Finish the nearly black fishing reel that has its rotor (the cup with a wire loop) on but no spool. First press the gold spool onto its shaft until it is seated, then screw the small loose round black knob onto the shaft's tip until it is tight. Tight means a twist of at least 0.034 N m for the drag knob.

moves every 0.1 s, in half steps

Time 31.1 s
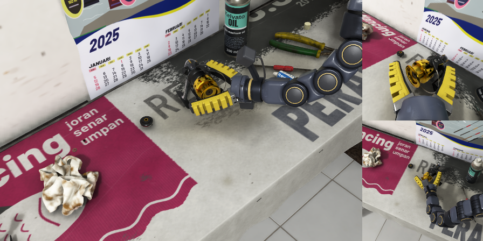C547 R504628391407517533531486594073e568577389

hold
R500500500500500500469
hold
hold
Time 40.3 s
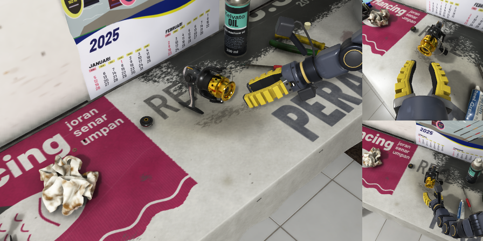C547 R527625382419557515531520593029e586554386

R484506490471546468500
R479506494476542473500
R479506503486530482500
R482502508492516490500
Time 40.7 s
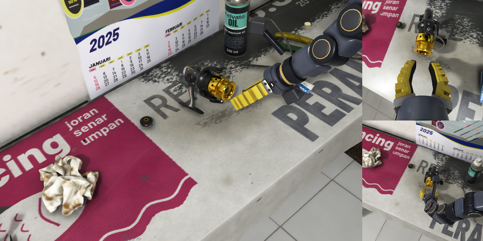C547 R523626381436572525558525577029e573549387

R487500509495506495500
R490500508498502499500
hold
hold
hold
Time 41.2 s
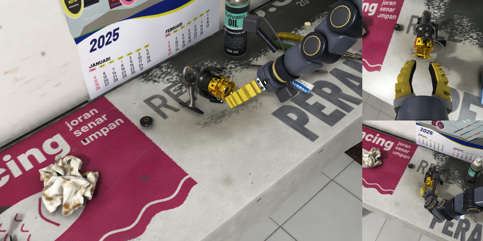C547 R521626382437574525560526576029e571549389

R498498499500500500495
R496498501
R493498502
R491498502
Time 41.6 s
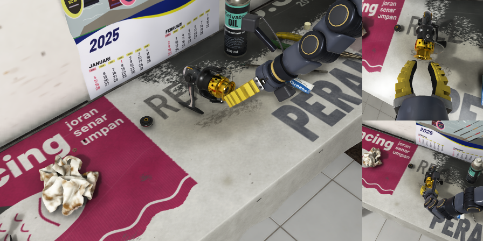C547 R520626383437574525560526576026e570548389

R493498502
R495498505
hold
R498500501
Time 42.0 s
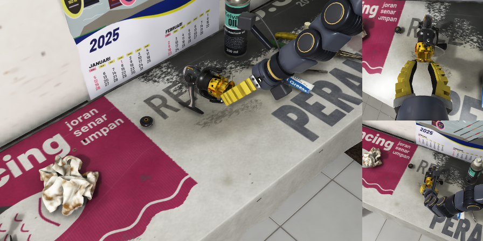C547 R519626383437574525560526576026e569548390

hold
hold
hold
hold
